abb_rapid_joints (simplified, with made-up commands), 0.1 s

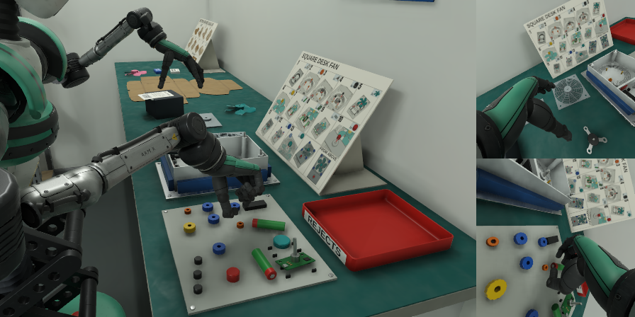R joints 57 81 -52 130 52 -57 11, 497 -267 29, 21 -30 -93, 79 61 -1, 13, tips 17 27 106, 17 67 108, 6 43 74, -10 40 66, -21 39 59. L joints 37 68 0 128 79 -83 40, 470 244 170, -3 -30 -95, -100 10 0, 96, tips 15 12 123, 21 -106 124, 4 -106 125, -12 -107 122, -28 -104 102. Torso joints 163. Base. Camera 288 -856 433, 29 86 -42, 95 -31 2
T_ROB_R: MoveAbsJ [57.2,80.6,-51.6,130.4,52.4,-56.7,11.2], v10, fine, tool0;
T_ROB_R: g_MoveTo 13.0;
T_ROB_R: Set_thumb [17.3,27.1,106.1];
T_ROB_R: Set_index [17.5,66.9,107.8];
T_ROB_R: Set_middle [6.5,43.4,73.9];
T_ROB_R: Set_ring [-9.9,40.2,66.0];
T_ROB_R: Set_little [-21.3,39.1,59.4];
T_ROB_L: MoveAbsJ [37.0,67.9,0.3,127.9,79.0,-82.8,40.4], v10, fine, tool0;
T_ROB_L: g_MoveTo 96.0;
T_ROB_L: Set_thumb [15.1,12.1,123.1];
T_ROB_L: Set_index [21.1,-105.7,124.2];
T_ROB_L: Set_middle [4.0,-106.2,125.3];
T_ROB_L: Set_ring [-12.5,-106.9,121.5];
T_ROB_L: Set_little [-28.1,-104.4,102.2];
Set_torso [163.1];
Set_base [0.0,0.0,0.0];

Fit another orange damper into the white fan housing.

T_ROB_R: MoveAbsJ [55.6,82.9,-52.3,130.5,50.7,-53.7,11.0], v150, fine, tool0;
T_ROB_R: g_MoveTo 13.3;
T_ROB_R: Set_thumb [17.3,27.7,106.3];
T_ROB_R: Set_index [17.0,66.4,108.0];
T_ROB_R: Set_middle [6.4,43.4,74.0];
T_ROB_R: Set_ring [-10.0,40.3,65.7];
T_ROB_R: Set_little [-21.0,39.1,59.5];
Set_base [-0.1,0.0,0.0];
